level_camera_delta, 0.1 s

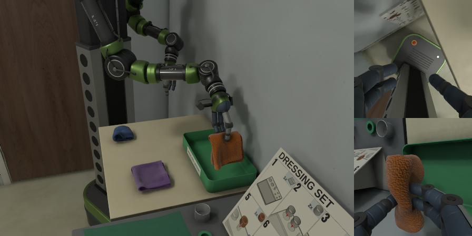R 176 568 855, 14 90 -42, -28 44 85, 11, tips 0 -25 146, 12 3 146, -12 4 147. L -24 628 1354, 0 100 0, -29 0 -96, 46, tips 0 32 146, 12 -31 146, -12 -31 147. Base. Camera 1564, 1 50 86, 100 -2 0

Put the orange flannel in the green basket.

R527523473497503499489t500510497i500494497m500494497 L500500500500500500501t500500500i500500500m500500500 B500500500
